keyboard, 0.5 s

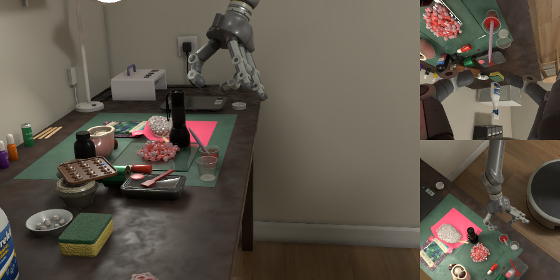R -4 238 1066, -37 84 -40, 75 2 -66, 51, tips 0 -38 161, 30 122 160, 0 36 163, -30 122 160. Camera 1194, -1 33 95, 100 3 0

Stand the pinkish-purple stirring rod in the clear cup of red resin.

esc
